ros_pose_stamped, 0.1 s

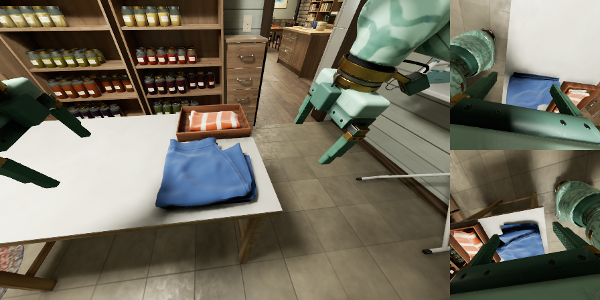R 444 -224 233, 13 9 -99, -99 -2 -14, 110. L 438 274 234, 14 -14 -98, 99 1 14, 110. Base. Head -6 43. Camera 203 -8 436, 73 -7 -68, -10 -100 0
right_pose: {position: {x: 0.4435, y: -0.2243, z: 0.2328}, orientation: {x: -0.713, y: 0.697, z: -0.018, w: 0.078}}
right_gripper: {position: 0.1097}
left_pose: {position: {x: 0.4383, y: 0.2740, z: 0.2339}, orientation: {x: 0.704, y: 0.703, z: -0.001, w: 0.099}}
left_gripper: {position: 0.1097}
base: {forward: 0.0000, left: 0.0000, turn_left: 0.000}
head: {pan: -0.100, tilt: 0.749}

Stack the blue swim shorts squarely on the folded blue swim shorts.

finished: true
